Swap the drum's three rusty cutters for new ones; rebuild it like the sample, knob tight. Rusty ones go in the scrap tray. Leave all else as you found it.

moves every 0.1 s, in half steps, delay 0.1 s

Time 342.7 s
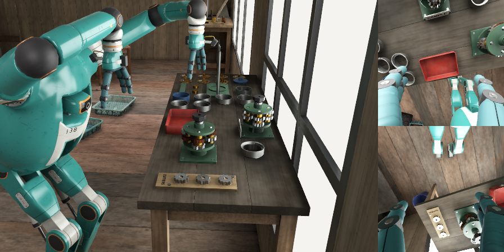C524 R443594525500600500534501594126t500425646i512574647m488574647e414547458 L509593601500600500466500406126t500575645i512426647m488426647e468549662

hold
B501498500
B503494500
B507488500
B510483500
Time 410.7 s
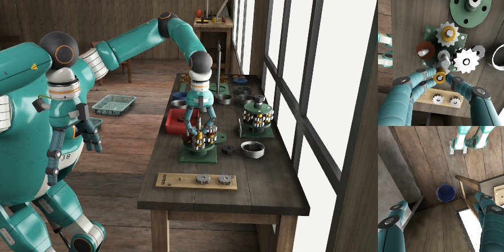C524 R440594421500600500533500594126t500425646i512574647m488574647e378557385 L511626532500600499600500508016t500517645i512483646m488484646e483550600

Lt500501500i500498500m500498500
Lt500502500i500497500m500497500
Lt500503500i500496500m500496500
L500496500t500508500i500492500m500492500
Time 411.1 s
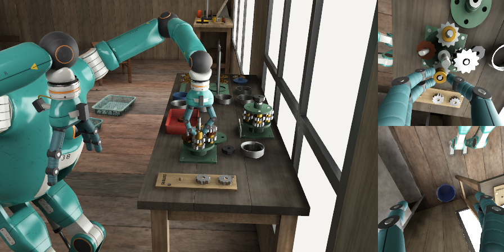C524 R440594422500600500533500594126t500425646i512574647m488574647e378557385 L511626532500600499600500509021t500519645i512481646m488481646e483550600

L500480500t500516500i500484500m500484500
L500466502500504500500t500517500i500484500m500483500
L495460505500522500500
L490462508500544500500m500494500e488484508
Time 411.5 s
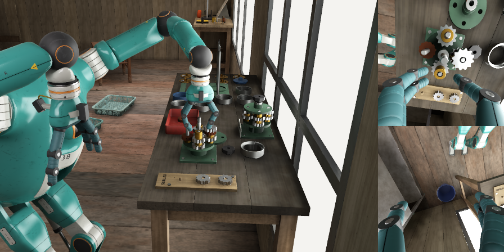C524 R440594421500600500533500594126t500425646i512574647m488574647e378557385 L510621533500600499600500505052t500535645i512466646m488466646e482549601

L485466515502572500500
L482472521502592500500
L479482522500602500500
L479490522500604500500
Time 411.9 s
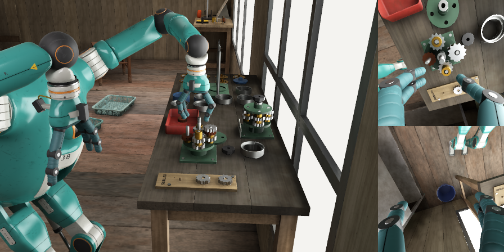C524 R440594421500600500533500594126t500425646i512574647m488574647e378557385 L507614536500600500586500449059t500539645i512462646m488463646e479547605

L477502522500604500500e489508526
L480518520500600500500e489508526
L482536517500582500500
L487552512500558500500
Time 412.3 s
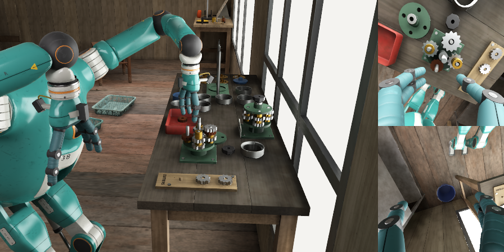C524 R440594421500600500533500594126t500425646i512574647m488574647e378557385 L502616541500600500528499404059t500539645i512462646m488463646e477550611

L495574505500532500500
L498588502
L500570500
L500538500
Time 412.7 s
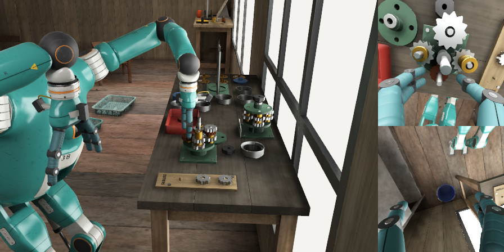C524 R440594421500600500534500594126t500425646i512574647m488574647e378557385 L501632542500600500508500400059t500539645i512462646m488463646e479555612

L500516500
hold
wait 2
L500500500t500492500i500508500m500508500
Lt500488500i500512500m500512500
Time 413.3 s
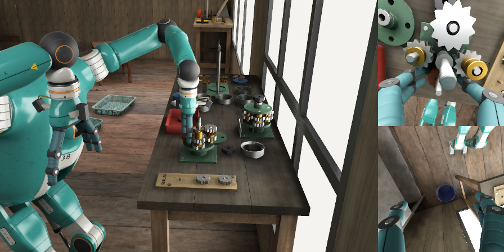C524 R440594421500600500533500594126t500425646i512574647m488574647e378557385 L501635542500600500508500400059t500539645i512462646m488463646e480557612

Lt500488500i500512500m500512500
Lt500492500
Lt500498499i500500499m500501499
Lt500492497i500505498m500506498
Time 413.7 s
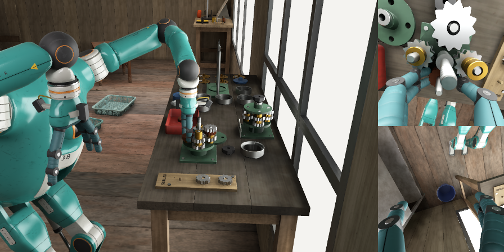C524 R440594422500600500533500594126t500425646i512574647m488574647e378557385 L501635542500600500508500400037t500527646i512473647m488472647e480557612

Lt500485495i500511497m500512497
L500488500t500485495i500511497m500513497
L500470500t500483494i500514496m500516496
L500438500m500516496e487474502
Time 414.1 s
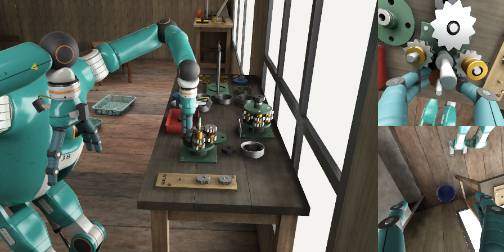C524 R440594422500600500533500594126t500425646i512574647m488574647e378557385 L501635542500600500508500400035t500525644i512474646m488473646e480557612

L499416504502498500500i500514497
L497424524502484500500
L494448550500468500500i500513497
L492474582500448500500
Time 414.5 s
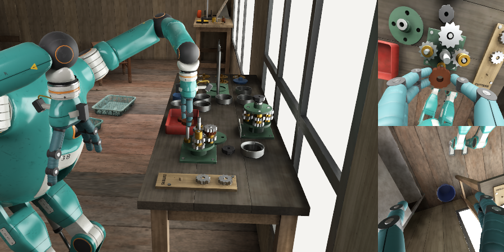C524 R440594421500600500533500594126t500425646i512574647m488574647e378557385 L501620544500600500513500401034t500525644i512475646m488473646e476552614

L489496606500432500500
L489516616500426500500
L489528618502426500500
L487540616502426500500
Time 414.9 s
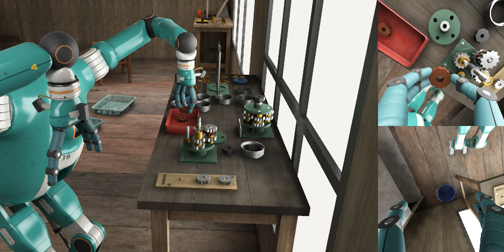C524 R440594422500600500533500594126t500425646i512574647m488574647e378557385 L499618566500600499557499418034t500525644i512475646m488473646e463557631

L488548614500426500500
L488552614500426500500
L488552612502430500500e423530540
L490548592502442500500
